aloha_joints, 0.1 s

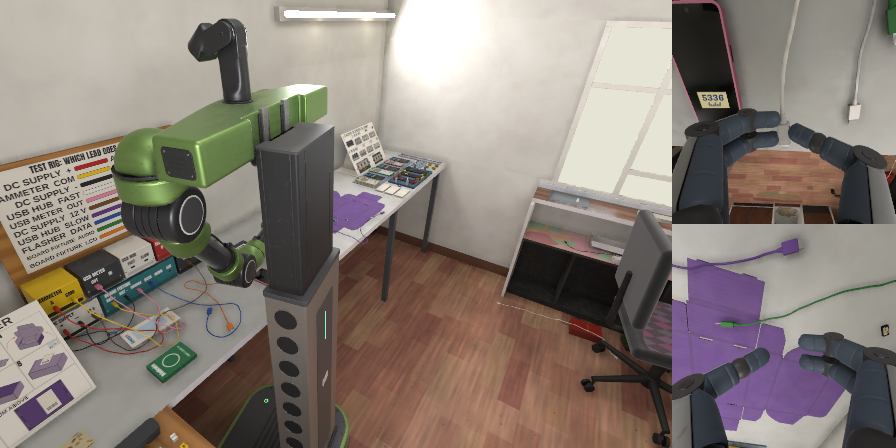R joints 71 48 43 -39 -98 -82, 219 -847 927, 0 0 -100, 99 12 0, 28, tips 0 -23 129, 12 22 130, -12 22 130. L joints -84 30 65 17 -60 153, 120 -408 867, -1 2 -100, -29 -96 -1, 7, tips 0 13 128, 12 -12 130, -12 -12 130. Torso joints 663. Base. Camera -449 709 1757, 28 -82 -50, -94 -33 2
[-1.463, 0.525, 1.137, 0.304, -1.039, 2.667, 0.06, 0.000, 0.013, 0.128, 0.012, -0.012, 0.130, -0.012, -0.012, 0.130, 1.245, 0.846, 0.743, -0.687, -1.715, -1.423, 0.22, 0.000, -0.023, 0.129, 0.012, 0.022, 0.130, -0.012, 0.022, 0.130, 0.663, 0.000, 0.000, 0.000]

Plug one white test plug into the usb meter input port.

[-1.465, 0.515, 1.246, 0.285, -1.120, 2.697, 0.00, 0.000, 0.008, 0.126, 0.012, -0.007, 0.128, -0.012, -0.007, 0.128, 1.245, 0.846, 0.741, -0.687, -1.714, -1.422, 0.22, 0.000, -0.023, 0.129, 0.012, 0.023, 0.130, -0.012, 0.022, 0.130, 0.663, 0.000, 0.000, 0.000]
